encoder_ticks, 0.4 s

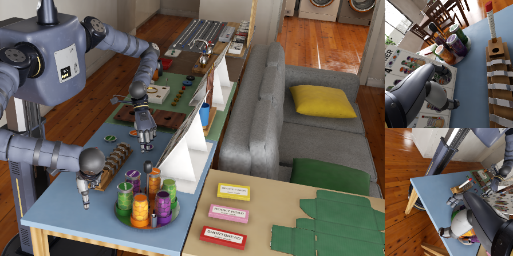R joints 62 68 -76 94 115 -90 -108, 399 -341 173, 0 0 -100, -64 77 0, 66, tips 15 6 124, 24 87 126, 7 87 125, -10 41 66, -21 39 60. L joints 44 58 -83 132 27 -50 36, 366 115 109, 4 0 -100, -67 74 -3, 66, tips 15 -6 124, 24 -87 125, 6 -88 125, -10 -41 65, -22 -39 59. Torso joints 771. Base. Camera 1057 -1274 1034, -29 83 -48, 93 36 7
2757,2827,1184,3120,3355,1028,822,66,15,6,124,24,87,126,7,87,125,-10,41,66,-21,39,60,2552,2708,1102,3549,2356,1479,2462,66,15,-6,124,24,-87,125,6,-88,125,-10,-41,65,-22,-39,59,771,0,0,2048

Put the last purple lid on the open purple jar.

2757,2826,1183,3119,3355,1027,822,67,15,6,124,24,87,126,7,88,126,-10,41,66,-21,39,60,2436,2914,1093,3507,2291,1731,2456,66,15,-6,124,24,-87,125,6,-88,125,-10,-40,66,-22,-39,60,771,0,0,2048
